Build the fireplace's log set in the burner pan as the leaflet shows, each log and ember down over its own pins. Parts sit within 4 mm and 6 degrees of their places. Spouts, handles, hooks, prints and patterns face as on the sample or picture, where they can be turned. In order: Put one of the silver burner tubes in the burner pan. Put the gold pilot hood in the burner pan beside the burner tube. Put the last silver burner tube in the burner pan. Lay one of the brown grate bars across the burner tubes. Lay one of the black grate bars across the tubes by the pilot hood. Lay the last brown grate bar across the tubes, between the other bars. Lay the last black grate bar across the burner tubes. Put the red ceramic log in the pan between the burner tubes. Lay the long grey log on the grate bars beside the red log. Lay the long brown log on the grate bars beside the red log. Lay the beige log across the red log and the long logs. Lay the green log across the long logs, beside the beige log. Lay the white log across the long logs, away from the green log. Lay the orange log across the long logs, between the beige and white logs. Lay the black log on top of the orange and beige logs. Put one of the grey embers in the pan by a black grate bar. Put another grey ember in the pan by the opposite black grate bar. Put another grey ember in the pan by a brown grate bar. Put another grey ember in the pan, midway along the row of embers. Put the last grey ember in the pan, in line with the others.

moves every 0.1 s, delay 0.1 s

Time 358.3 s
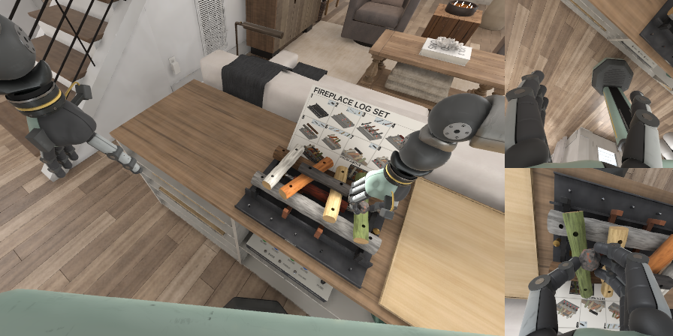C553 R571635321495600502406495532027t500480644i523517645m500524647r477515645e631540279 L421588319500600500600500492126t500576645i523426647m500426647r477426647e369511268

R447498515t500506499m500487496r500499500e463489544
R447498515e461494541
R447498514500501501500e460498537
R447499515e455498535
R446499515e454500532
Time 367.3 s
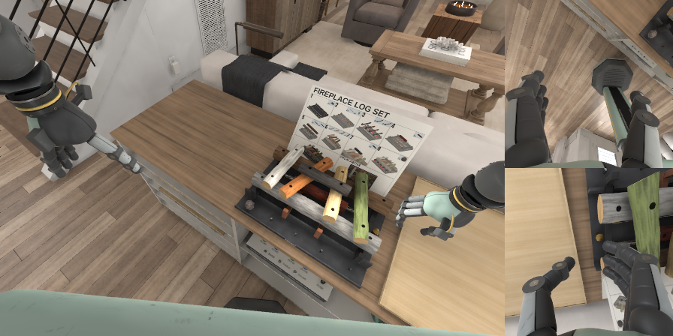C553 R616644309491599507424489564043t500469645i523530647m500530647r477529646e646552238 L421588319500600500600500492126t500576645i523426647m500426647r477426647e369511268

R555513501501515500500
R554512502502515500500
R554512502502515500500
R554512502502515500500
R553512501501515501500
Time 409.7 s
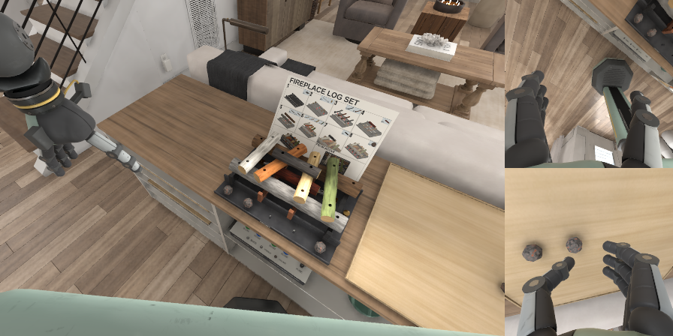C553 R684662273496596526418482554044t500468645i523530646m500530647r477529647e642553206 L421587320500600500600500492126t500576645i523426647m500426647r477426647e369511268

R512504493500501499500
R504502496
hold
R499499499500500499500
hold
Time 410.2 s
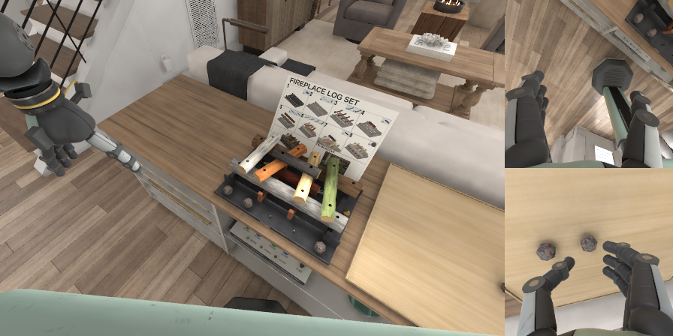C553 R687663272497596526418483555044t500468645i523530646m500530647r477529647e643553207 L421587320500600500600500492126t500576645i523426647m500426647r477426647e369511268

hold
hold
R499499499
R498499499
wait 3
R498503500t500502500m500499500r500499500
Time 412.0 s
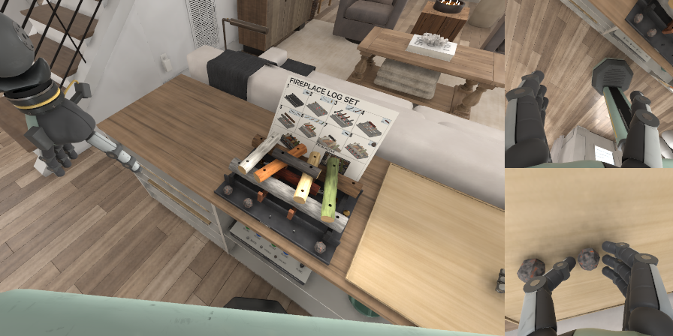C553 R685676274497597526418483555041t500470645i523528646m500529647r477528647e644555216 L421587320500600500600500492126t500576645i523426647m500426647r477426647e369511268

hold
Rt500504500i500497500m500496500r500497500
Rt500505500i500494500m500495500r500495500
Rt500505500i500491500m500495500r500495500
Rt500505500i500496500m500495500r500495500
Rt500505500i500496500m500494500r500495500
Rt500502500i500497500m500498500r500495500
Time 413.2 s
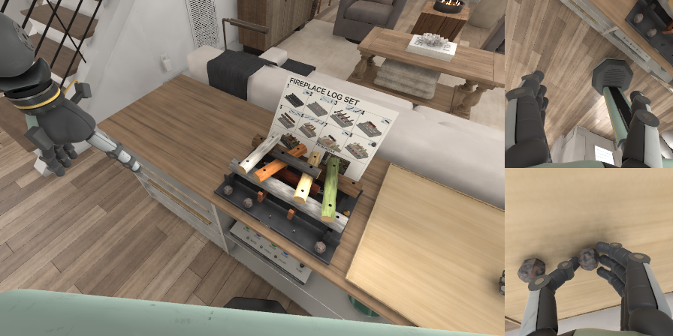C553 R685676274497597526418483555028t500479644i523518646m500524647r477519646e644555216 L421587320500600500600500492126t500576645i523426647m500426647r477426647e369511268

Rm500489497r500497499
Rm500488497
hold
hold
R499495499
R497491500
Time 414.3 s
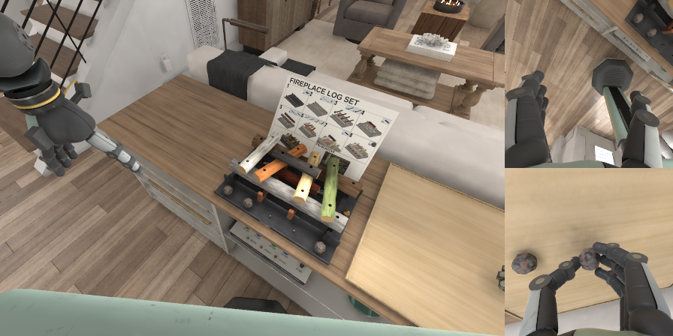C553 R677668278498597526419483556027t500480644i523515645m500525647r477516645e643553209 L421587320500600500600500492126t500576645i523426647m500426647r477426647e369511268

R453487523
R450488524
R450487524500501501500
R451487524
R450487524501501501500
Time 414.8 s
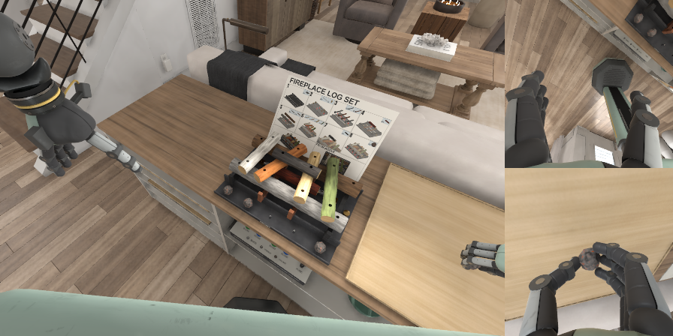C553 R651661291497596527420482557027t500480644i523515645m500525647r477516645e643552209 L421587320500600500600500492126t500576645i523426647m500426647r477426647e369511268

R451486524
R450485524501501501500
R451485524
R451484523500501501500t500507498m500487496
R452484523
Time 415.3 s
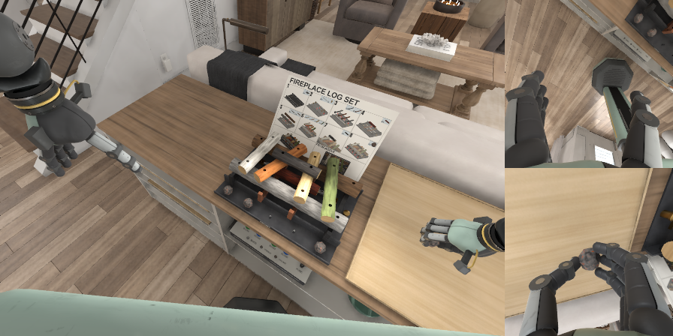C553 R625654305497596528421480558027t500480644i523515645m500524647r477516645e645553221 L421587320500600500600500492126t500576645i523426647m500426647r477426647e369511268

R452483523501501501500
R452483523e501500543
R452483523e498496551
R452482524500501501500
R452481523
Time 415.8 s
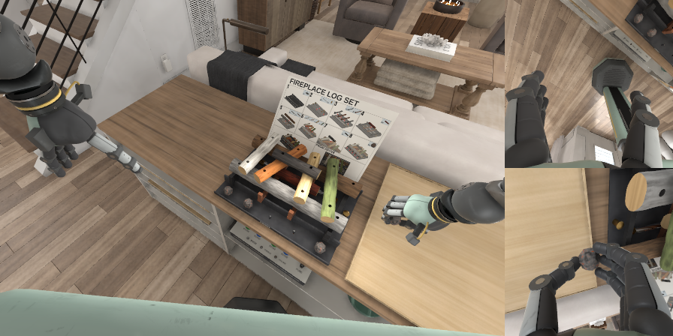C553 R596645319496596529422479559027t500480644i523515645m500524647r477516645e645553245 L421588319500600500600500492126t500576645i523426647m500426647r477426647e369511268

R452481522
R452482522501501501500
R451485520e477490556
R449487518
R448490513500501500500
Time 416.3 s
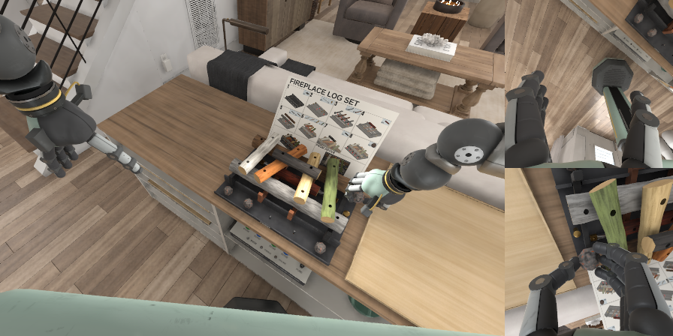C553 R570636331496595530423478560027t500480644i523515645m500524647r477516645e634549274 L421588319500600500600500492126t500576645i523426647m500426647r477426647e369511268

R447494508e463493551
R445496502e459485548
R445497497501500501500e455484544
R445498494e450480540
R445500493e446484537
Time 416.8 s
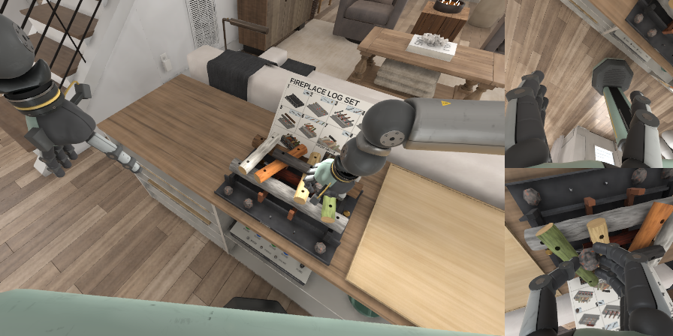C553 R543635332496595530424477561027t500480644i523515645m500524647r477516645e611541299 L422588319500600500600500492126t500576645i523426647m500426647r477426647e369511267

R448501494e446486531
R454503494500501501500e449488524
R465509495e460498517
R475515496
R487521497
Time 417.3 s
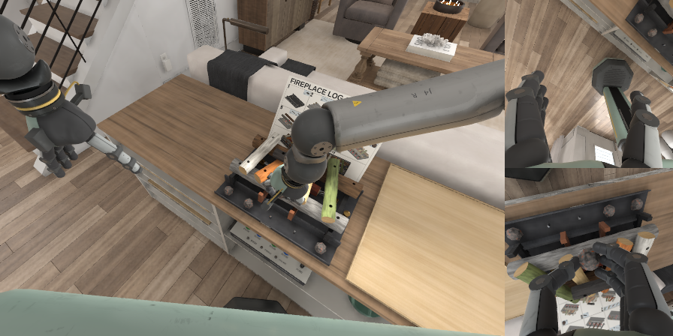C553 R519637330496595531425477562027t500480644i523515645m500524647r477516645e587538312 L422588319500600500600500492126t500576645i523426647m500426647r477426647e370511267

R495525498
R499528499
R501529499
R501528500
R501529499
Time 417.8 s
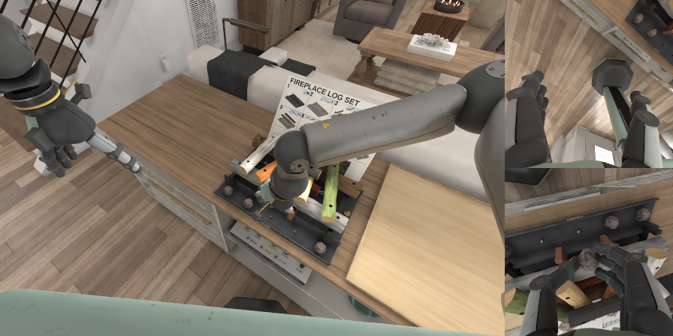C553 R516653330496595531425477561027t500480644i523515645m500524647r477516645e584549314 L422588319500600500600500492126t500576645i523426647m500426647r477426647e370511267

R501528498
R501527499
R501523499
R501519499
R501512499
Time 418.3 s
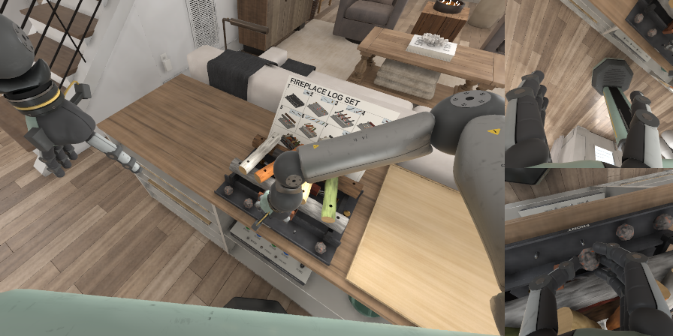C553 R516667330496595531425477561027t500480644i523515645m500524647r477516645e583560314 L422588319500600500600500492126t500576645i523426647m500426647r477426647e370511267

R500507499
hold
R501500499
hold
hold
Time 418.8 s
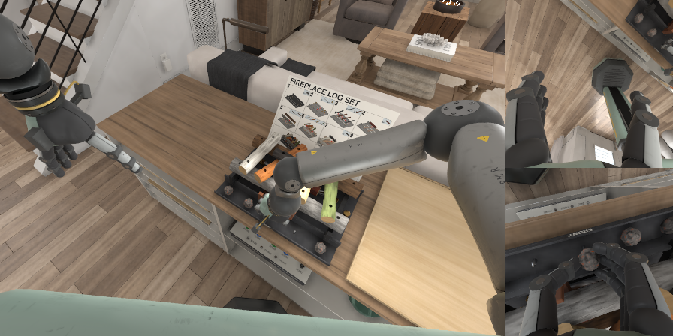C553 R516669330495595531425477561027t500480644i523515645m500524647r477516645e583561314 L422588319500600500600500492126t500576645i523426647m500426647r477426647e370511267

hold
Rt500506499m500487496
R502499499
hold
hold
Rt500508497i500499500r500499500
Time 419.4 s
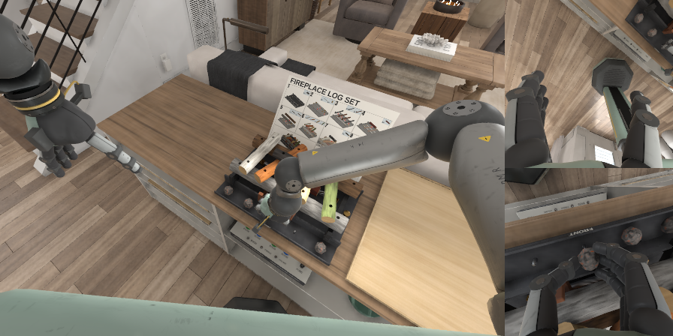C553 R517669330495595531425477561027t500479645i523515645m500523647r477516645e584561313 L422588319500600500600500492126t500576645i523426647m500426647r477426647e370511267

hold
hold
R501501499500500499500
R501502499
R500504499
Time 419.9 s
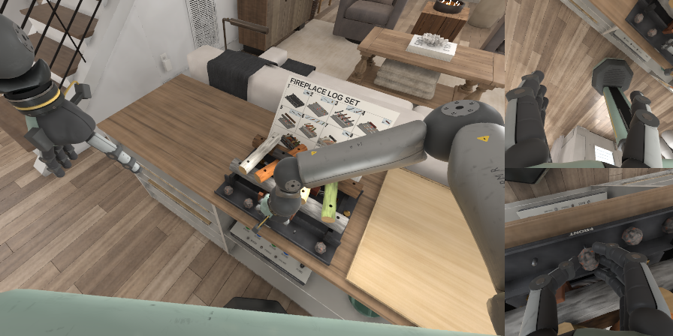C553 R517670330496595531424477561027t500479645i523514645m500524647r477515645e583562314 L422588319500600500600500492126t500576645i523426647m500426647r477426647e370511267

R500506499
R501508499
R501508499
R501509499
R501508499
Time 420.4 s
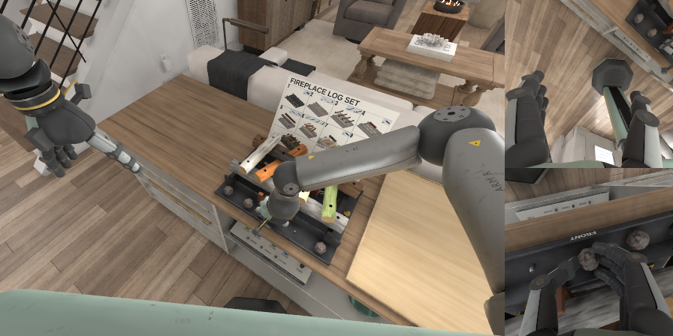C553 R517675330496595530424478561027t500479645i523514645m500524647r477515645e582565313 L422588319500600500600500492126t500576645i523426647m500426647r477426647e370511267

R501507499
R501504499
hold
R500500499
hold
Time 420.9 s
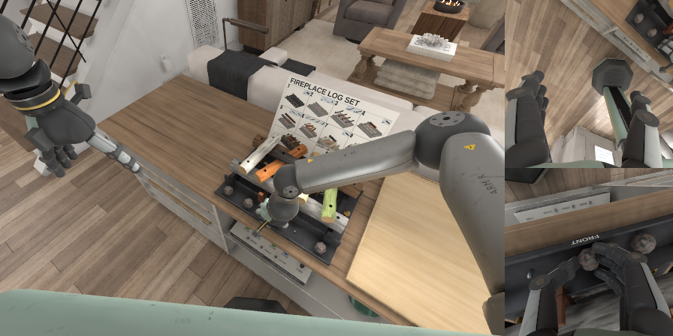C553 R517677330496595531424477561027t500479644i523514645m500524647r477515645e582566313 L422588319500600500600500492126t500576645i523426647m500426647r477426647e370511267

hold
Rt500505499m500490497
Rt500502500m500497499
Rt500499500m500501500
Ri500501500r500501500
Rt500499500i500502500r500502500
Rt500499500m500501500
Rt500497500i500504500m500503500r500504500
Rt500492500i500510501m500506500r500509501
Rt500489500i500512502m500507500r500511502
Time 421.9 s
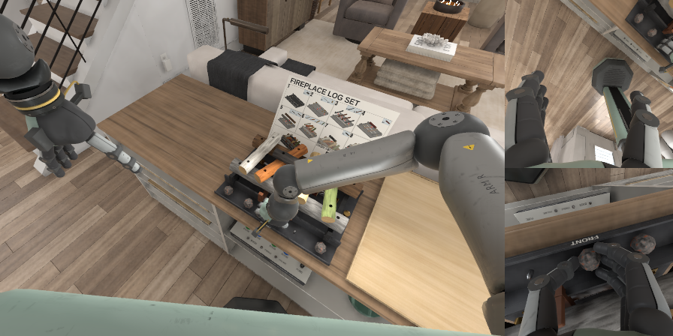C553 R517677330496595531424477561035t500476644i523519645m500528647r477519645e582567313 L422588319500600500600500492126t500576645i523426647m500426647r477426647e370511267

Rt500488500i500510501m500503499r500509501
Rt500489500i500506501m500500499r500506501
Rm500498499
R502500499i500502500m500498500
R502497499t500494501r500501500
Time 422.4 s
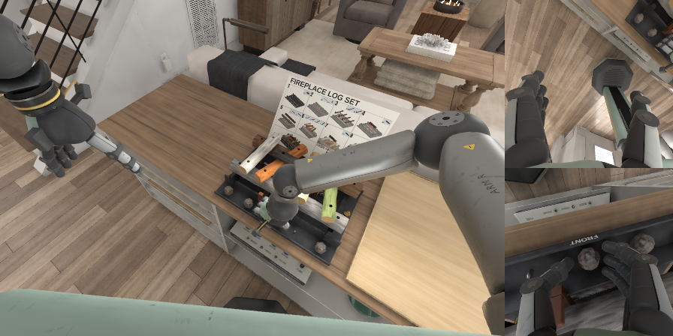C553 R517676330496595531424477561046t500467644i523529647m500530646r477529647e582566313 L422588319500600500600500492126t500576645i523426647m500426647r477426647e370511267

R501492499t500496501i500501500
R500482499t500500501e499486502
R501473499t500505500
R501465499
R504460498499499499500
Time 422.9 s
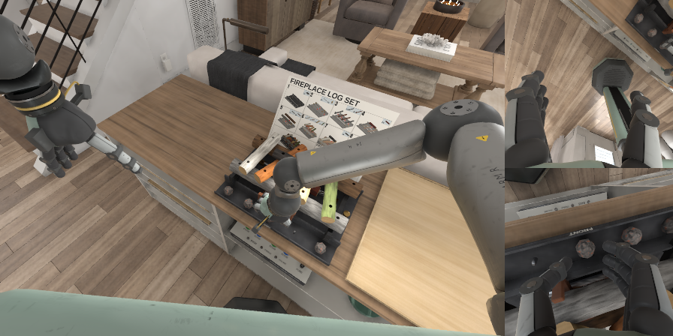C553 R517664330496595531424477561045t500467645i523529646m500530646r477529647e584559314 L422588319500600500600500492126t500576645i523426647m500426647r477426647e370511267

R510460496497497499500
R517462493495494499500e521471494
R527465490493491498500t500501500e530470488
R534468488491489497500e533472484
R540472487489487496500
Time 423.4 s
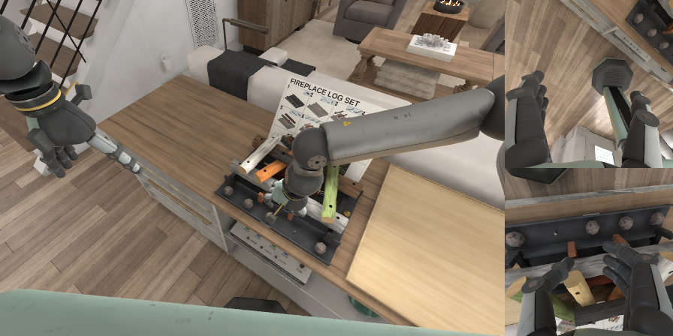C553 R530644325496598518415488551044t500468645i523529646m500530646r477529647e597543309 L422588319500600500600500492126t500576645i523426647m500426647r477426647e370511267

R543476485488485495500
R546482484488484494500
R549487483487483493500e526484480
R551492482488484493500e516478482
R551495482490485492500e515480483
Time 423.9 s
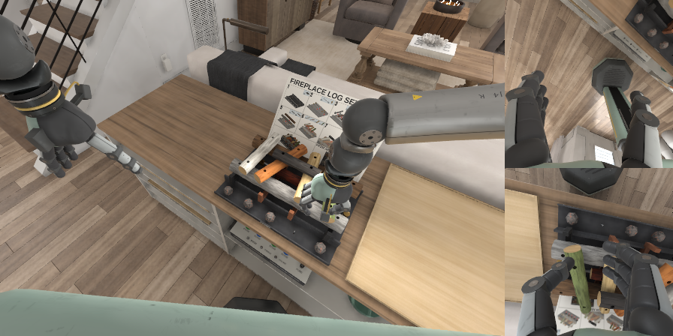C553 R553637317504600498404505527044t500468645i523529646m500530646r477529647e612533297 L421588319500600500600500492126t500576645i523426647m500426647r477426647e369511267

R552498481492488493500e521491480
R553499481495492495500e525499475
R553502481497496497500e530503469
R553505481499498498500e533507463
R553508481499499499500e533511459
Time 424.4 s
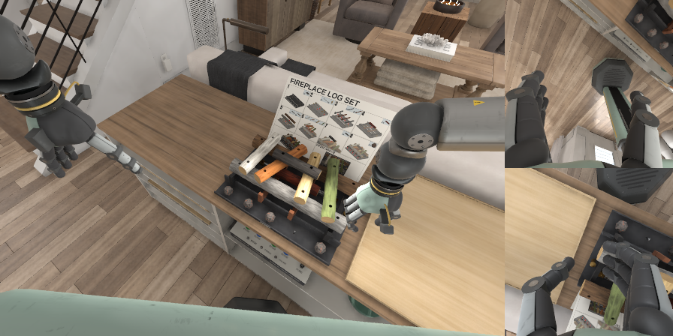C553 R582638307513599490402514512044t500468645i523529646m500530646r477529647e628532281 L421588319500600500600500492126t500576645i523426647m500426647r477426647e369511267

R552511480e530514457
R550513481500499499500e527520456
R551514481
R551514481
R551513481500500499500
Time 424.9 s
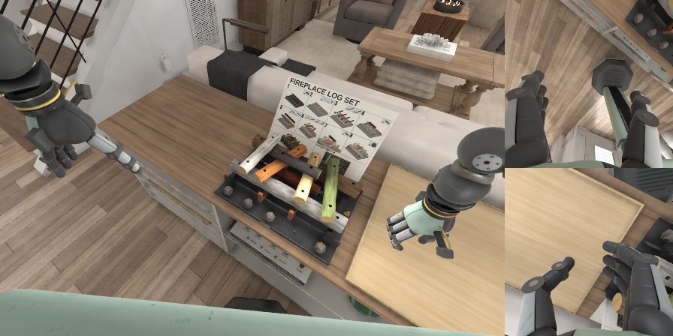C553 R612645296513599489402514511044t500468645i523529646m500530646r477529647e642543254 L421588319500600500600500492126t500576645i523426647m500426647r477426647e369511268

R551513481
R551512482500499499500
R552512481500499498500
R552511481499499498500
R552510480e501511470
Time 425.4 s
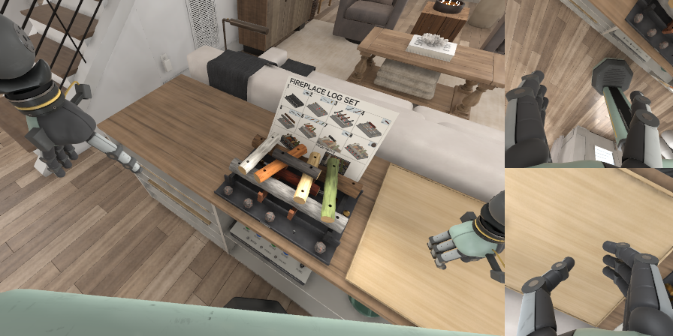C553 R638652287514598489402515510044t500468645i523529646m500530646r477529647e646554231 L421588319500600500600500492126t500576645i523426647m500426647r477426647e369511268

R552509480500499499500e499505474 Le501498502
R552508481
R553508480500499498500
R552507481
R551506481500499499500
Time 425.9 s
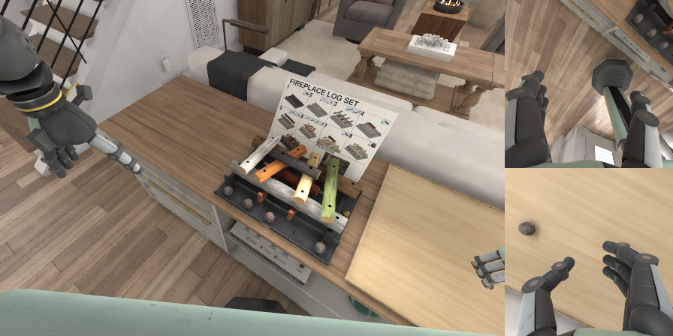C553 R669658276515598488402516508044t500468645i523529646m500530646r477529647e645556220 L421588320500600500600500492126t500576645i523426647m500426647r477426647e369511268

R552506481
R551505482500499499500
R550506481
R545506483499499498500
R537505486
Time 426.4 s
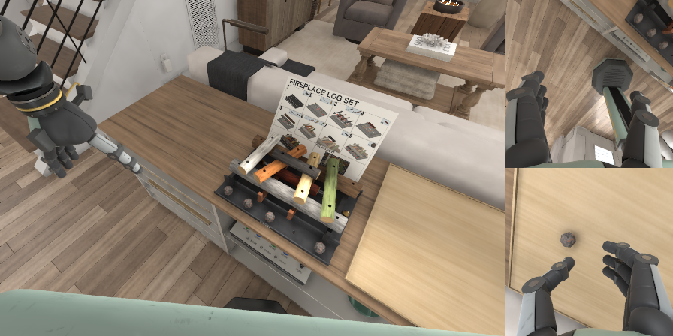C553 R693661267516598488402517507044t500468645i523529646m500530646r477529647e645556223 L421588320500600500600500492126t500576645i523426647m500426647r477426647e369511268

R529505489
R518504492
R508502496
R502501498
hold
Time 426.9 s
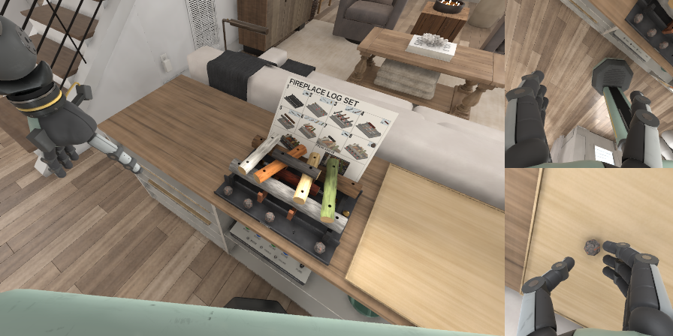C553 R703664264517598487402518507044t500468645i523529646m500530646r477529647e646556227 L421588320500600500600500492126t500576645i523426647m500426647r477426647e369511268

hold
R499498499
R499499499t500501500i500499500m500499500r500499500
R498503499t500503500r500498500
R498508499t500501500r500499500
R499515499t500503500i500499500m500499500r500499500
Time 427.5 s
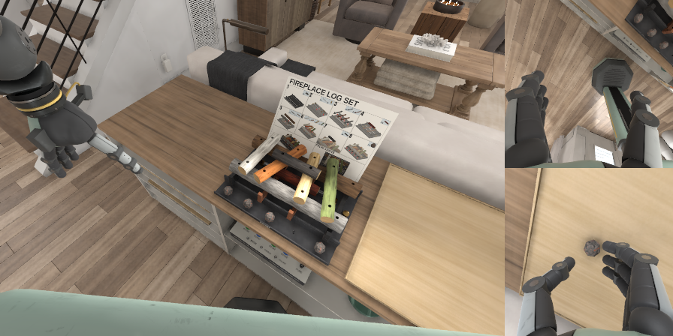C553 R702666264517598487402518507042t500470645i523529646m500529646r477528647e646556228 L421588320500600500600500492126t500576645i523426647m500426647r477426647e369511268

R500521498t500500501r500501500
R500521498t500500501
R501517498t500499500
R501510498
R500505498
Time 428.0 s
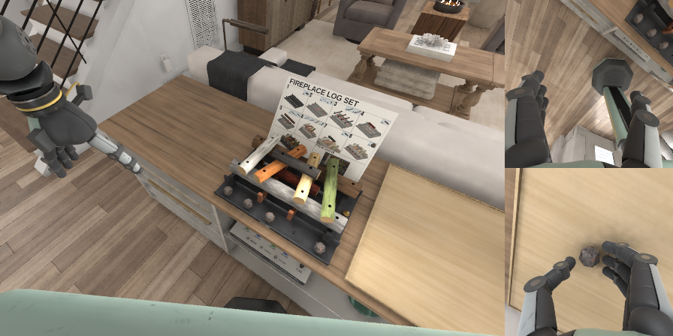C553 R703676263517598487402518507041t500470645i523528646m500528646r477529647e645558235 L421588319500600500600500492126t500576645i523426647m500426647r477426647e369511268

R499502499
hold
hold
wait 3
R498499499
hold
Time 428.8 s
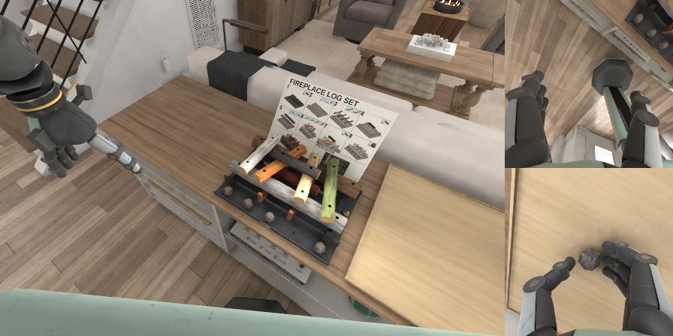C553 R703676263517598487402518507041t500470645i523528646m500528646r477528646e645558235 L421588319500600500600500492126t500576645i523426647m500426647r477426647e369511268

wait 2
Rt500504500i500497500m500497500r500497500
Rt500507500i500493500m500494500r500493500
Rt500507500i500495500m500491500r500490500
Ri500495500m500496500r500495500
Rt500505500i500495500m500496500r500496500
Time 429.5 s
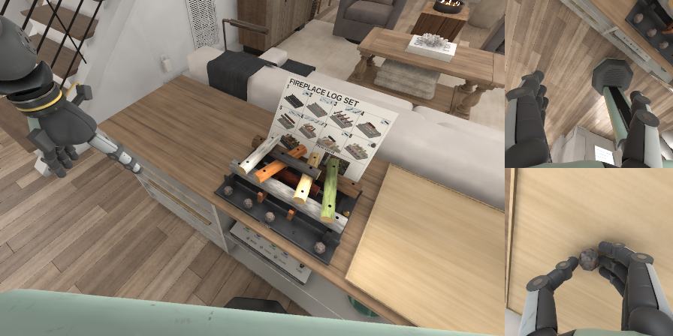C553 R703676263517598487402518507029t500475645i523522646m500522647r477520646e645558235 L421588319500600500600500492126t500576645i523426647m500426647r477426647e369511268

Rt500502499i500499500m500499500r500500499
Rt500506498i500499499m500497499r500498499
Rt500509497i500498499m500494498r500497499
Rt500510497i500497499m500493498r500496499
Ri500497499m500492498
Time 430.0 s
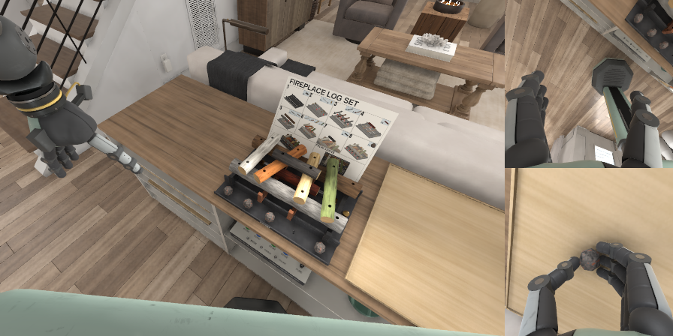C553 R703676263517598487402518507027t500478644i523519646m500523647r477517645e645558235 L421588320500600500600500492126t500576645i523426647m500426647r477426647e369511268

Rm500491498r500497500
Ri500498500m500490498
hold
R499497500t500509498r500499500
R498494500501499500500
R495491501501498500500i500499500m500488497r500499500
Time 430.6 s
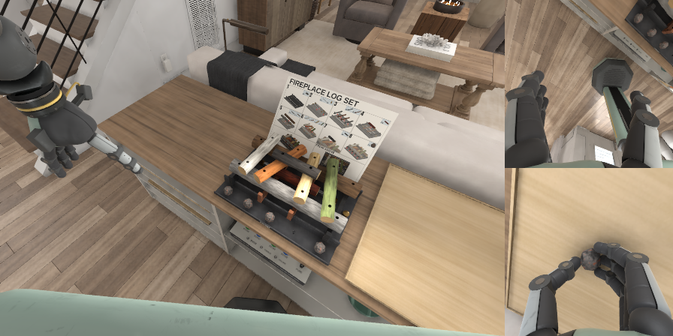C553 R702675263517598488402518506027t500480645i523516645m500524647r477514645e645558234 L421588319500600500600500492126t500576645i523426647m500426647r477426647e369511268

R490488504500496500500
R483486509500492500500
R476485515500488500500t500507498i500499500m500488497r500499500
R468486519500484500500m500490497
R460487523500480500500t500506498
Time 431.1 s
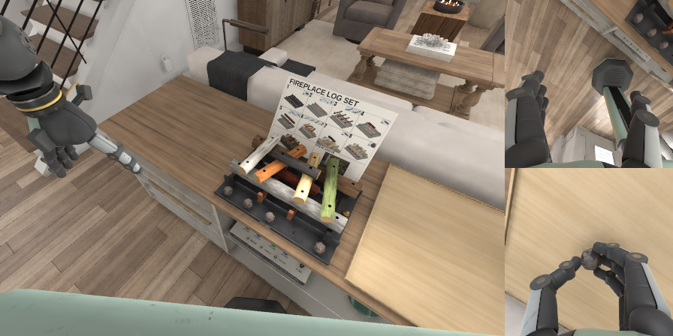C553 R690668271519598492403518485027t500480645i523515645m500524647r477513645e645556225 L421588320500600500600500492126t500576645i523426647m500426647r477426647e369511268

R455489526500478501500t500505498i500501500r500501500
R452490527500477501500t500504499m500491498
R451491528500476501500
R452491528500476500500m500489497
R452490529500476500500t500506498
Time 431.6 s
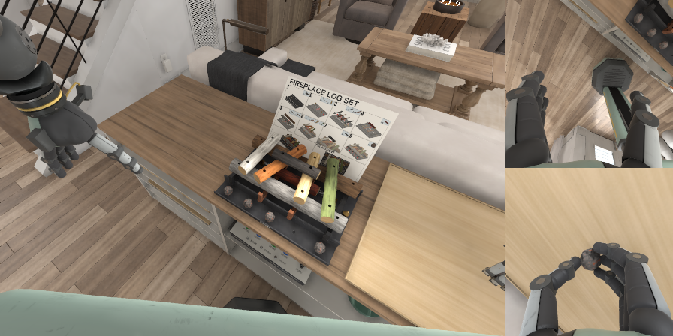C553 R665664286520598500419517444027t500479645i523516645m500523647r477514645e645555222 L421588320500600500600500492126t500576645i523426647m500426647r477426647e369511268

R452490529499477501500
R452489527499477501500
R452488528500476501500
R453488528500476500500
R453488527499477500500
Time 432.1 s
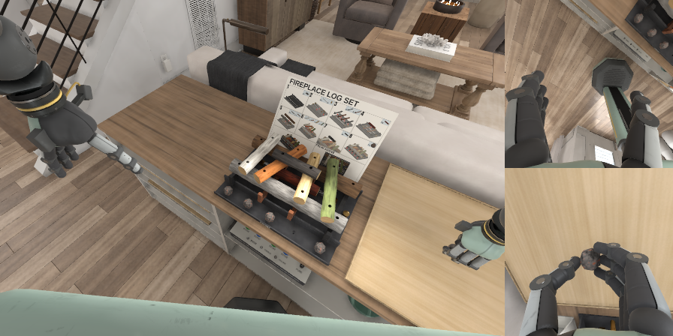C553 R642658301518598507447516417027t500479645i523516645m500523647r477514645e646555232 L421588319500600500600500492126t500576645i523426647m500426647r477426647e369511268

R453487527499477501500
R454486527500477501500
R454485528500477500500
R454484527499477500500
R454483527499478500500
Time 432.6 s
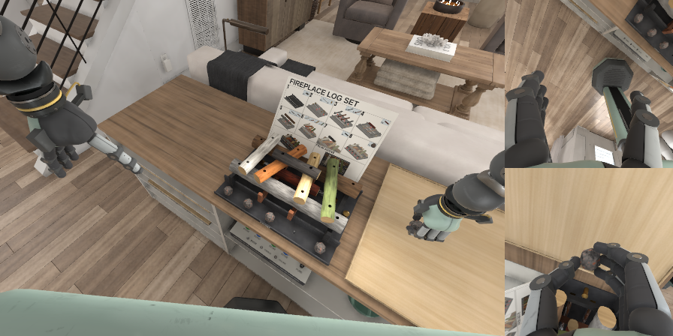C553 R617651316513598512488514402027t500479645i523516645m500523647r477514645e644555249 L421588319500600500600500492126t500576645i523426647m500426647r477426647e369511268

R454483527500478501500e489494539
R453483526500477501500e487492539
R453482523500477500500e485492539
R453482516500478500500e483487536
R452482510500478500500e481482535
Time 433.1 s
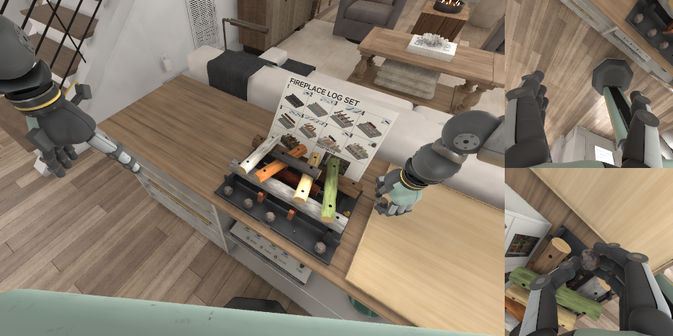C553 R589641330506599516533513407027t500479645i523516645m500523647r477514645e637550269 L421588319500600500600500492126t500576645i523426647m500426647r477426647e369511267

R452483503499479500500e480478532
R450485495499480500500e479482530
R449488489500480500500e479483527
R448491485500480501500e475481528
R449495482499481500500
